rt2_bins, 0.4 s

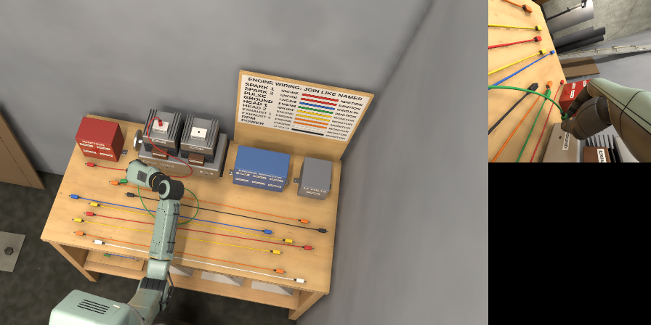R 681 261 81, 59 23 -77, -15 97 17, 0, tips 21 44 148, 21 71 150, 8 55 74, -14 52 66. Base. Camera 36 -247 1746, 43 8 -90, 30 -95 6

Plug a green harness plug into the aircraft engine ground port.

0 129 125 123 129 127 130 255 128 128 128 128 128 128 128 127 129 128 128 129 128 128 128
